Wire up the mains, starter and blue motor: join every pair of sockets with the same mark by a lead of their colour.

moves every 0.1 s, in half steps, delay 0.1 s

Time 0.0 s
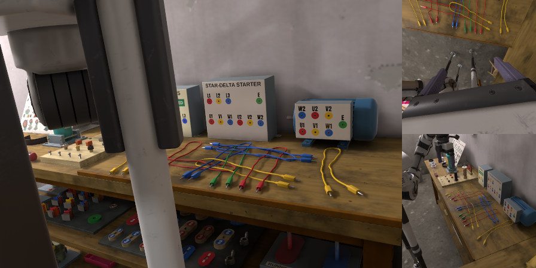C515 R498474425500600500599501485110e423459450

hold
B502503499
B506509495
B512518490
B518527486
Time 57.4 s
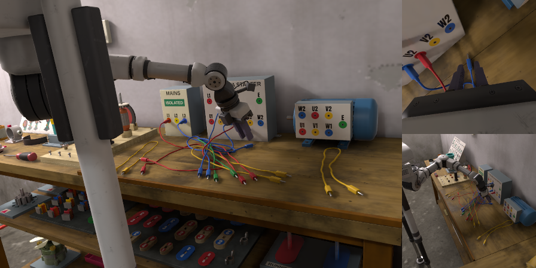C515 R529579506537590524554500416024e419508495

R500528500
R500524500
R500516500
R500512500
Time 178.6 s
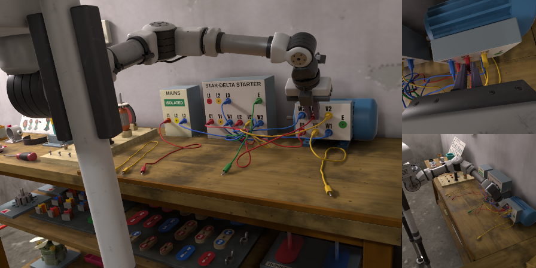C515 R574561482527585546585501447010e473497480

R513504524505500495500
R509502516e496506503
R504500509503500495500e493508506
R504500507e496502503
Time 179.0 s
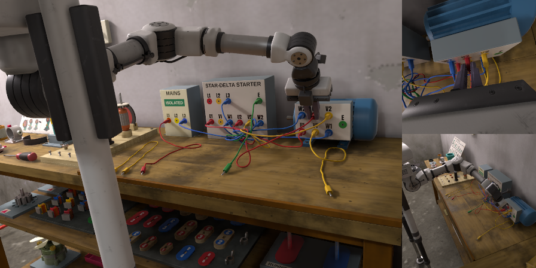C515 R574561482528584546585501447010e473498481

R504500507502500498500e500498500
Re500500500
hold
R504500507502500498514
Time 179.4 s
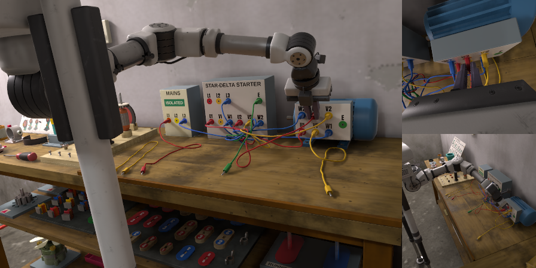C515 R574561482528584546585500447010e472498481

hold
hold
hold
hold
hold
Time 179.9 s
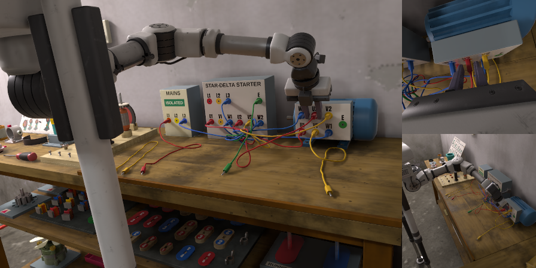C515 R575561483529584546585500447024e472498481

R498498498500496500500
R489488488500484500500
R478476472500470500500
R471470457500456500500
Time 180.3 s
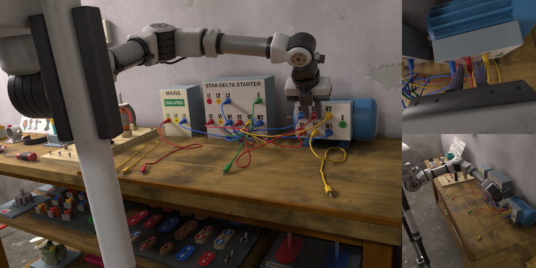C515 R573560482526584548589500454024e473496480

R468472452498446500500
R467476450498440500500
R469480447498436502500
R471486447498432502500
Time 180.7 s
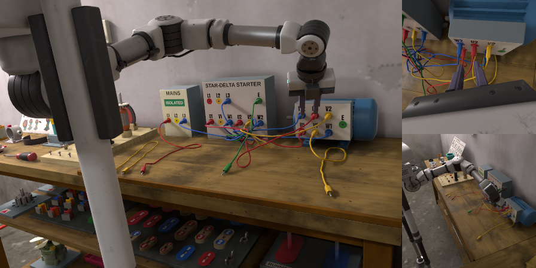C515 R567554472506584553599499490024e481494473

R475492448498432500500e546490456
R477496450498432500500e543476450
R482498451500432500500e542478448
R484502452500432500500e537488454
